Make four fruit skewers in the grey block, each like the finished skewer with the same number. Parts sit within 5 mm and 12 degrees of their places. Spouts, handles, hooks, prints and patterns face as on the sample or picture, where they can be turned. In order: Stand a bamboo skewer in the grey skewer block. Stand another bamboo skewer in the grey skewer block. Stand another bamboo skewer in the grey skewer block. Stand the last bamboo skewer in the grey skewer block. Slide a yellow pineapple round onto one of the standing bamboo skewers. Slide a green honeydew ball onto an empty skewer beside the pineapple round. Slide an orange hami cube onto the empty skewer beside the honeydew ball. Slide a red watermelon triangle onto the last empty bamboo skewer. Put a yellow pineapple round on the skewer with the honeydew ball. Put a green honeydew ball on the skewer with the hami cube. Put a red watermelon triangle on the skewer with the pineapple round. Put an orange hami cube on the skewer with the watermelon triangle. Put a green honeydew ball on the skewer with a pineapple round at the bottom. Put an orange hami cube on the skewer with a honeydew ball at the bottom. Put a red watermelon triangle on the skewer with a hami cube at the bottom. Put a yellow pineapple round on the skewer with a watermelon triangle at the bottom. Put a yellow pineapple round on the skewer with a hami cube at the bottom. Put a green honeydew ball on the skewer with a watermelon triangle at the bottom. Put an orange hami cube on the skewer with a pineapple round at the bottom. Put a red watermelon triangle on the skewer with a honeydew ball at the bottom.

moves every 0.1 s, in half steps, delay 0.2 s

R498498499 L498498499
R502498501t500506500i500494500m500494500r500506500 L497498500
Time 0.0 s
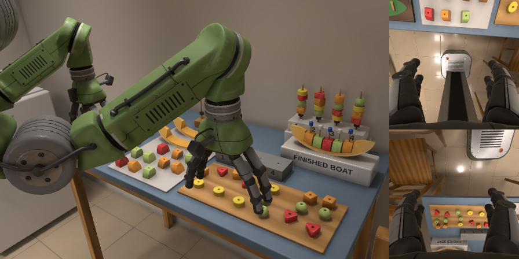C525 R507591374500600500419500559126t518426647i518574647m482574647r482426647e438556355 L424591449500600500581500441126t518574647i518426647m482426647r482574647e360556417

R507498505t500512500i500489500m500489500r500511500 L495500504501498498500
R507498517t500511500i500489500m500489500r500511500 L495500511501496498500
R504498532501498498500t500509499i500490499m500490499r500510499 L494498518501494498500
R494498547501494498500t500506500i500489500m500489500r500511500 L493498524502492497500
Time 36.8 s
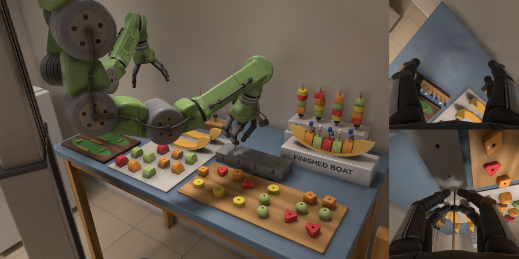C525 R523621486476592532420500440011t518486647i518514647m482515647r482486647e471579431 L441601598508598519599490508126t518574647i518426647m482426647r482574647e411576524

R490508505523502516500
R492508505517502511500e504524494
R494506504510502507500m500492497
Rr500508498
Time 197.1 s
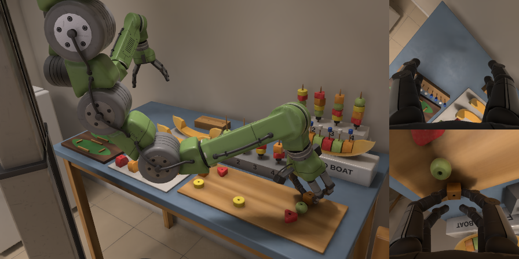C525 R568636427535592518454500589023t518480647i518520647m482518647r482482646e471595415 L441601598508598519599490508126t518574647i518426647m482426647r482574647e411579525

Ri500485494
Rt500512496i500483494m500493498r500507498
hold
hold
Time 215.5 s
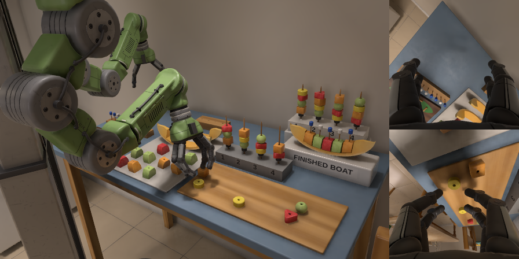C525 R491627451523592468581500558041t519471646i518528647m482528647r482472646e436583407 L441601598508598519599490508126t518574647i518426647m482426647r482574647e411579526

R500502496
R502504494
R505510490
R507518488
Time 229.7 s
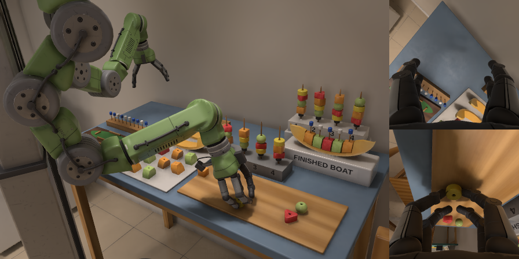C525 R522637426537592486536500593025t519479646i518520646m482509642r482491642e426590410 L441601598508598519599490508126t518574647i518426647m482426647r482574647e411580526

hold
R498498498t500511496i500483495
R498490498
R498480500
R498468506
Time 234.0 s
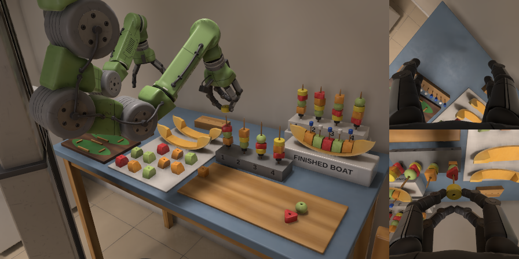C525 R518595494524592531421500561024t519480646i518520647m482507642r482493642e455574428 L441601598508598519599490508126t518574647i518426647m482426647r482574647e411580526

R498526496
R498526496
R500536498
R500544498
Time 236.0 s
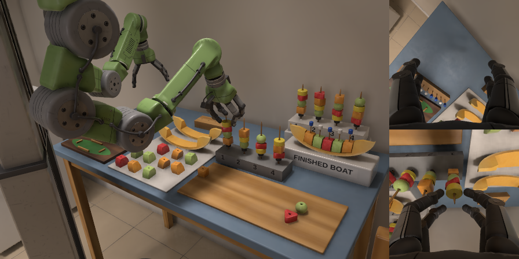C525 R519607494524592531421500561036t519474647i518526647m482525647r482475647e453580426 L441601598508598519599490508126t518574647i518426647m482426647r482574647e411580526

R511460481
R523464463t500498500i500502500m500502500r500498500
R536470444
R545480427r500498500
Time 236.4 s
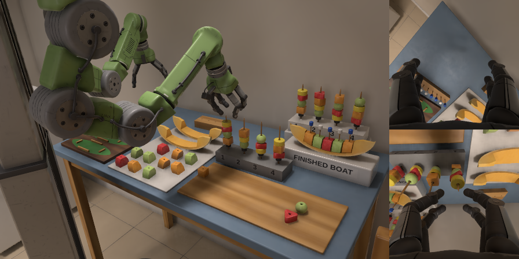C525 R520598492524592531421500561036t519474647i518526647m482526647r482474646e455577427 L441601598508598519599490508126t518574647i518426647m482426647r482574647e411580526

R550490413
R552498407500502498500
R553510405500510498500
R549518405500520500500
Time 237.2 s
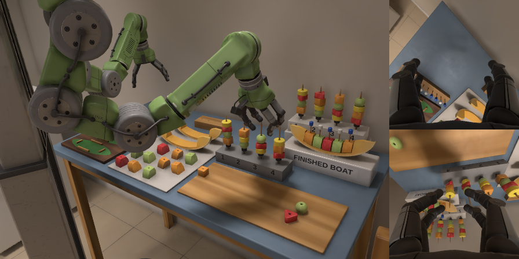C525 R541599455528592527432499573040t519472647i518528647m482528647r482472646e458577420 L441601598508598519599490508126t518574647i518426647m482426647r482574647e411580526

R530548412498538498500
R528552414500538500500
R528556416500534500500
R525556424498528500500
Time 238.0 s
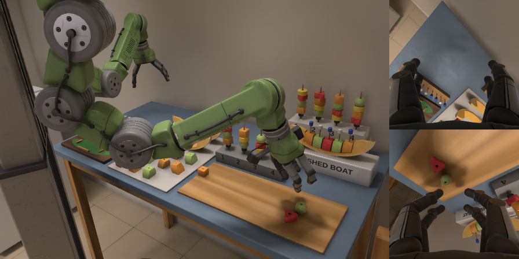C525 R555621420537592511472500596040t519472647i518528647m482528647r482472646e457584415 L441601598508598519599490508126t518574647i518426647m482426647r482574647e411580526

R505512492
hold
R500500500
hold
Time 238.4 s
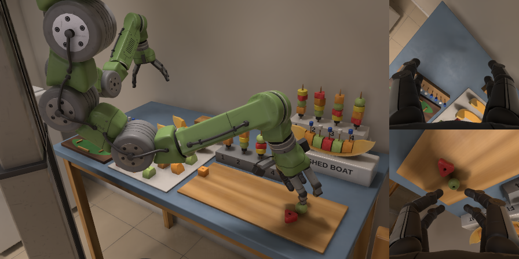C525 R557625416537592511473499596040t519472647i518528647m482528647r482472646e459586414 L441601598508598519599490508126t518574647i518426647m482426647r482574647e411580526

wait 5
R500500500
R504504500
R508512503
R510518503
R510522503
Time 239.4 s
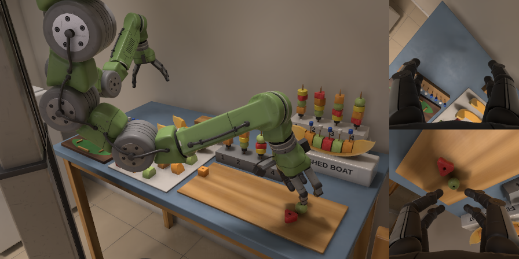C525 R558626417537592511473500596040t519472647i518528647m482528647r482472646e459586414 L441601598508598519599490508126t518574647i518426647m482426647r482574647e411580526

R508524503
R504524500
R500522498
R498516498
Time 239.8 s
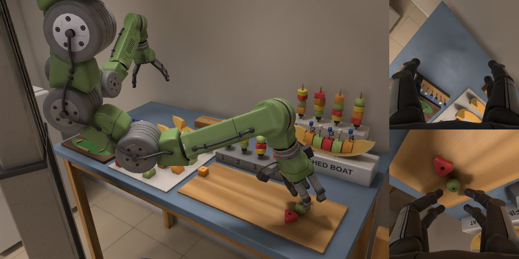C525 R560631417537592511473500596040t519472647i518528647m482528647r482472646e461587414 L441601598508598519599490508126t518574647i518426647m482426647r482574647e411580526

R498510500t500503500i500497500m500497500r500502500
R498506500t500508500i500491500m500492500r500508500
R498504500t500512500i500488500m500488500r500512500
Rt500505500i500495500m500495500r500505500
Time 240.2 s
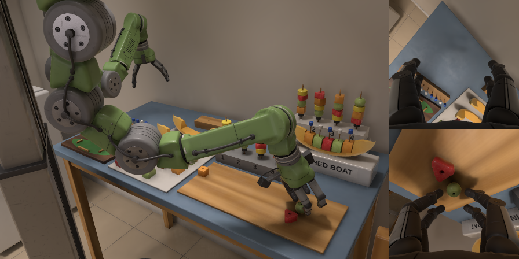C525 R560635417537592511473500596039t519473647i518528647m482527647r482472646e460588414 L441601598508598519599490508126t518574647i518426647m482426647r482574647e411580526

Rt500504498i500494498m500493498r500506498
Rt500507497i500488495m500490496r500509496
Rt500511495i500483493m500485494r500514494
Rt500511496r500511496
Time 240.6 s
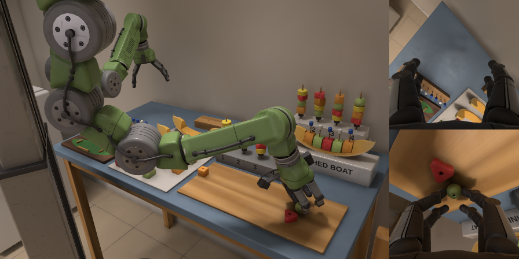C525 R560635417537592511473500596024t519480647i518520647m482518646r482481646e460588414 L441601598508598519599490508126t518574647i518426647m482426647r482574647e411580526

Rt500512496i500484495r500507498
Rm500497499
hold
Ri500484494
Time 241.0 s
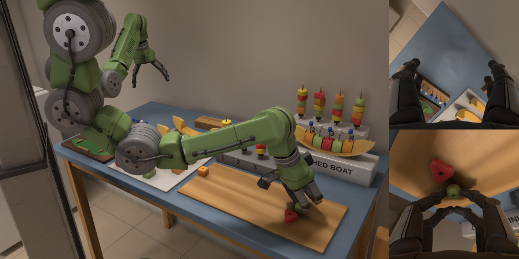C525 R560636417537592511473500596021t519481646i518518646m482506642r482493642e460588414 L441601598508598519599490508126t518574647i518426647m482426647r482574647e411580526

R498492498
R498482500
R498466504
R497452510
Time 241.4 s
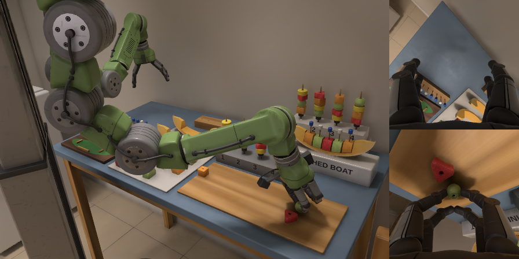C525 R560634417538592511473500596021t519482646i518518646m482506642r482493642e460588414 L441601598508598519599490508126t518574647i518426647m482426647r482574647e411580526

R496438526500496500500
R493430546500492500500
R490428561500482500500
R487430569500472500500
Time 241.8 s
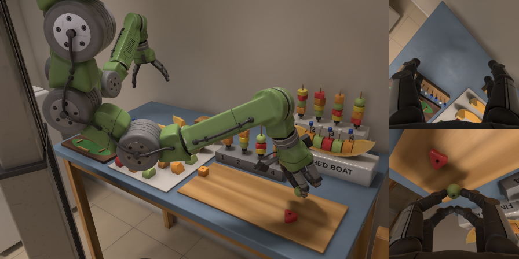C525 R560623422537592511471500596021t519482646i518518646m482506642r482493642e461586415 L441601598508598519599490508126t518574647i518426647m482426647r482574647e411580526

R489434573500466500500
R489438573500464500500
R489440571502462500500
R489442571502462500500
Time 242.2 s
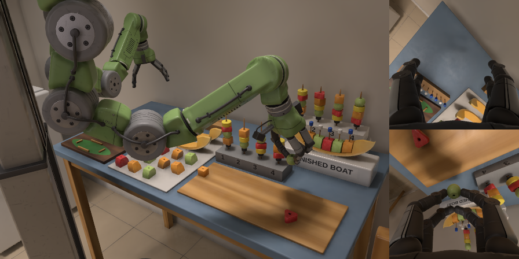C525 R557608438535592518452501588021t519482646i518518646m482506642r482493642e464581417 L441601598508598519599490508126t518574647i518426647m482426647r482574647e411580526

R491444572502464500500
R491446572500466502500
R493454566500474502500
R496464556502482500500
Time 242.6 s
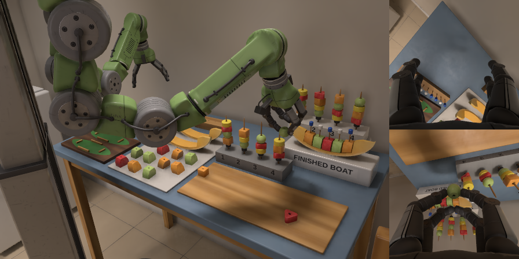C525 R555596454528592527429500571021t519482646i518518646m482506642r482493642e470575421 L441601598508598519599490508126t518574647i518426647m482426647r482574647e411580526

R499478542502490500500
R502488530
R503496516500498498500
hold
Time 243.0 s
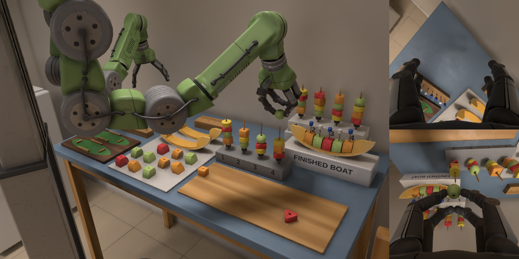C525 R555589466524592530421500562021t519482646i518518646m482506642r482493642e475569426 L441601598508598519599490508126t518574647i518426647m482426647r482574647e411580526

R500500498502500500500
hold
R498498498
hold
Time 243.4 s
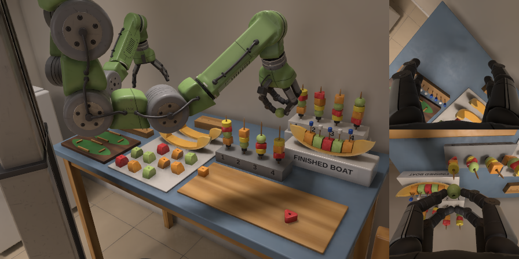C525 R555589467524592531421500561021t519482646i518518646m482506642r482493642e476569427 L441601598508598519599490508126t518574647i518426647m482426647r482574647e411580526

hold
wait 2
R500510500
R502522502
R500526502
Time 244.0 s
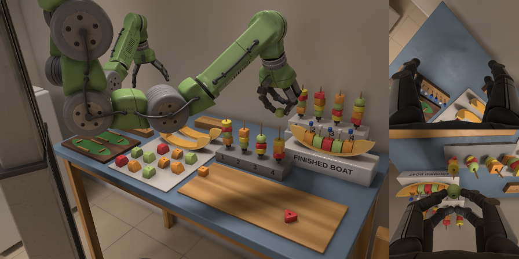C525 R555589468524592531421500561021t519482646i518518646m482506642r482493642e476569427 L441601598508598519599490508126t518574647i518426647m482426647r482574647e411580526

R498526500
R498526498
R498528498
R496530496
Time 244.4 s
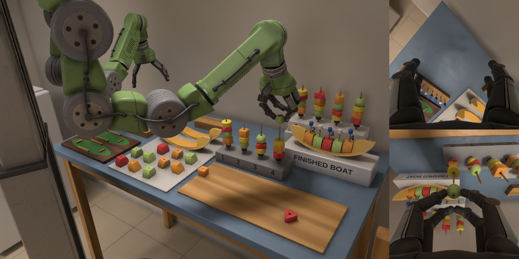C525 R555596468524592531421500561021t519482646i518518646m482506642r482493642e475572426 L441601598508598519599490508126t518574647i518426647m482426647r482574647e411580526

R495534492
R495544490
R495552488
R497542492
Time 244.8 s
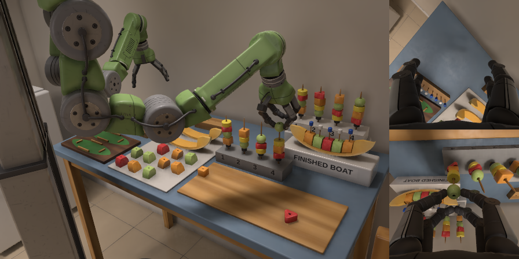C525 R555602467524592531421500561021t518482646i518518646m482506642r482493642e473575426 L441601598508598519599490508126t518574647i518426647m482426647r482574647e411580526

R498528496t500508497i500488496m500498499r500502499
R498512498t500503499i500496499m500499500r500501500
R498502498t500499500i500501500m500501500r500499500
Rt500499500i500501500
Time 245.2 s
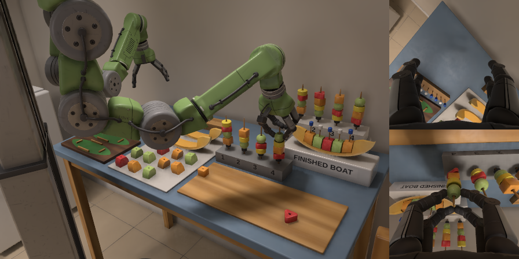C525 R555608466524592531421500561021t518481646i518518646m482506642r482493642e471578425 L441601598508598519599490508126t518574647i518426647m482426647r482574647e411580526

R498502498t500498500i500502500m500502500r500498500
Rt500498500i500502500m500503500r500497500
Rt500495500i500504500m500508501r500492501
Rt500495500i500505500m500512503r500488503
Rt500497500i500503500m500512503r500488503
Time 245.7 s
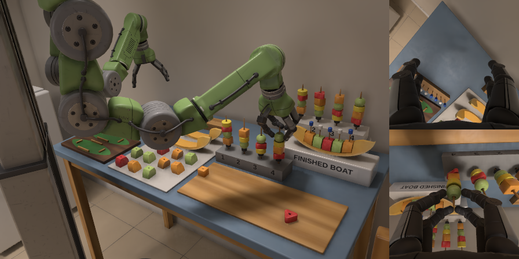C525 R555609466524592531421500561027t518478646i518521646m482508642r482491642e471578425 L441601598508598519599490508126t518574647i518426647m482426647r482574647e411580526

R498492498t500500501m500510503r500491503
R498484498t500501500
R498470498m500504501r500497501
R496460498
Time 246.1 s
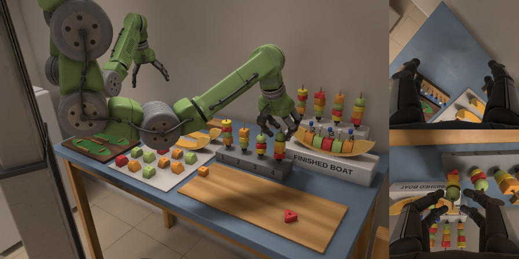C525 R555608466524592531421500561035t518474646i518525646m482521645r482478645e471578425 L441601598508598519599490508126t518574647i518426647m482426647r482574647e411580526

R486462497500502500500
R474470496500504500500t500498500i500501500m500502500r500497500
R458480493500512500500
R444490492500524500500
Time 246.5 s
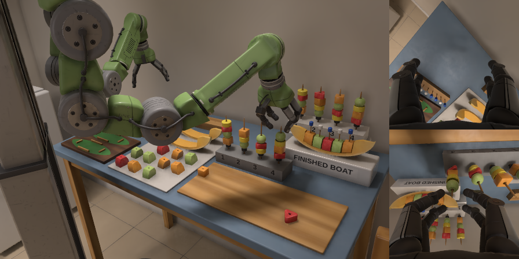C525 R553601466524592531422500562034t518475646i518525646m482524646r482476646e471576425 L441601598508598519599490508126t518574647i518426647m482426647r482574647e411580526

R444500494500530500500
R452506495500534500500
R458510497500536502500
R460510497500536502500
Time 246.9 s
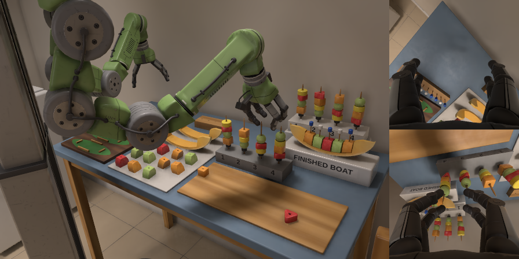C525 R543599465529592527432500573037t518473646i518526646m482526646r482473646e462578423 L441601598508598519599490508126t518574647i518426647m482426647r482574647e411580526

R462510497500536500500
R462510497500538500500
R462512497500538502500
R462514499500536502500
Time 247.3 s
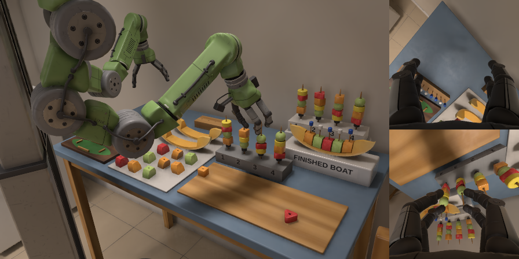C525 R535601464536592518455500589037t518473646i518526646m482526646r482473646e453582421 L441601598508598519599490508126t518574647i518426647m482426647r482574647e412580526

R462516501500536500500
R462516499500536500500
R462516499500536502500
R462516501500536500500
